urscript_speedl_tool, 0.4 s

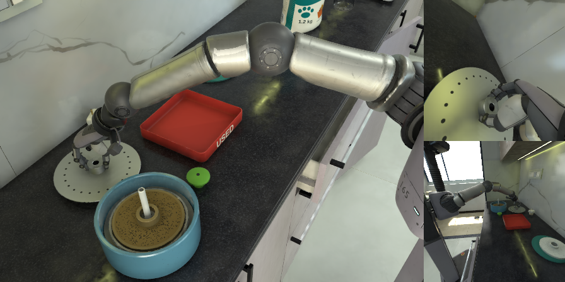R -284 624 603, 0 100 0, -99 0 12, 29, tips 13 16 104, 21 57 105, 6 59 105, -9 36 47. Base. Camera 1492, -2 68 73, 100 3 0

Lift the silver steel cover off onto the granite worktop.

speedl(in_tool([0.000, 0.001, 0.010, 0.00, 0.00, 0.00]), a=5)
rq_move(211)
set_thumb([-0.003, -0.018, 0.008])
set_index([0.001, 0.008, 0.002])
set_middle([0.000, 0.009, 0.004])
set_ring([0.000, 0.000, 0.000])
set_base([0.000, 0.000, 0.000])
